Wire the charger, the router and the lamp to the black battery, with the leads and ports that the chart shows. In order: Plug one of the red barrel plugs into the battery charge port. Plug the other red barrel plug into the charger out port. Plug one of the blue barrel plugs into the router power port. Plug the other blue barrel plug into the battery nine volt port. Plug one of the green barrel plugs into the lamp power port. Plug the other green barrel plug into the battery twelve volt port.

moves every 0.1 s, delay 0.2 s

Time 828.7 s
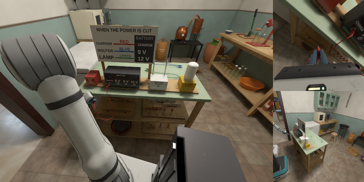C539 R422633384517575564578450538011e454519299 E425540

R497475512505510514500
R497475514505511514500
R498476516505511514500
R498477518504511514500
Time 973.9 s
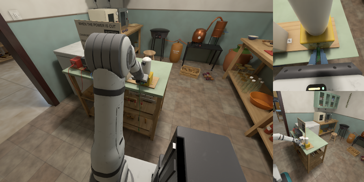C539 R508622423521582553593500463012e483523315 E425540

R503500508
hold
hold
hold
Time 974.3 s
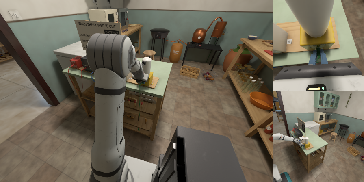C539 R508622424521583552593500463012e483523316 E425540

R502500505
R501500503
R500500500
R499500498
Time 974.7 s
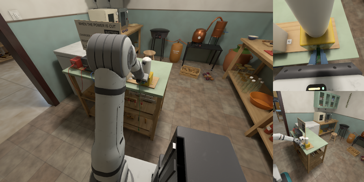C539 R508622424521582553593500463012e483523315 E425540

hold
hold
R499500498499500500516
hold
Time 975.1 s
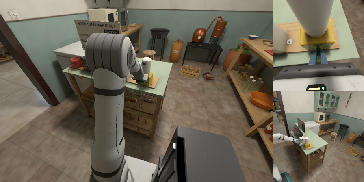C539 R508622423521581554593500463012e483523314 E425540

R499500498
hold
hold
hold
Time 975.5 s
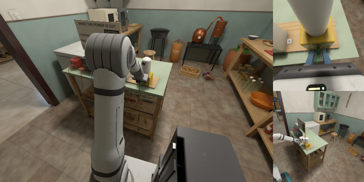C539 R508622423521582553593500463028e483523314 E425540

R499495496
R496486490
R492482481
R488485472
R484493463499499500500
